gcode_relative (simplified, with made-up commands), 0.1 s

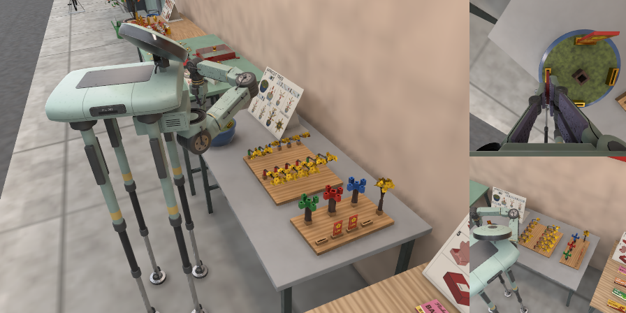R 239 507 185, 0 0 -100, 87 -49 0, 4. Base. Camera 372 -1325 1070, 1 83 -56, 99 -7 -8

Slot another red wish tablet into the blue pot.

G91 G1 X0.1 Y-0.4 Z-2.4 A-0.5 B-0.2 C0.0 S0.0
